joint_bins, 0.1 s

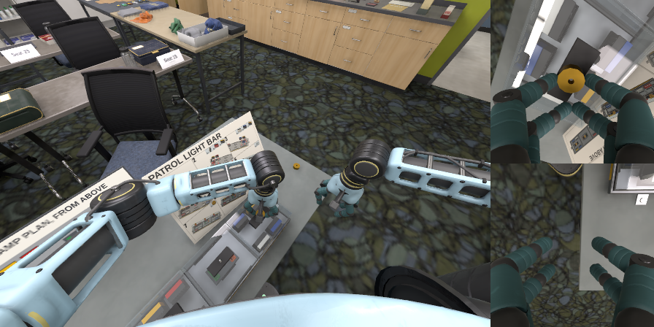R joints 85 87 -108 131 75 -74 6, 331 -318 1000, 0 1 -100, 77 64 0, 43, tips 19 -30 131, 19 30 131, -19 30 131, -19 -29 131. L joints 59 -1 -84 85 -122 93 154, 363 -100 966, 0 0 -100, 34 94 0, 27, tips 19 20 131, 19 -22 131, -19 -8 127, -19 7 127. Torso joints 838. Base. Camera 126 -13 1530, 60 -9 -79, -15 -99 0

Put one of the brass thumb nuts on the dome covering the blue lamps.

128 128 128 128 128 128 128 99 128 128 128 128 128 128 128 128 128 128 128 128 128 128 128 129 128 129 128 91 128 131 128 128 125 128 128 120 130 128 136 130 128 128 128 128
